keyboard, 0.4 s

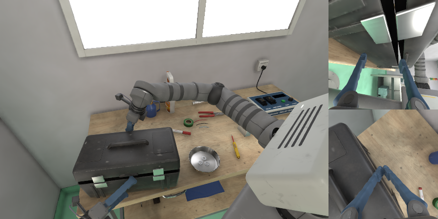R -178 557 563, -37 91 16, 27 -6 96, 0. L -158 639 317, 55 26 80, 41 -91 1, 104. Camera 726, -1 62 79, 100 2 0

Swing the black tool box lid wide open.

R> a1 r2 w4 L> d1 r3 s4 k3 z8
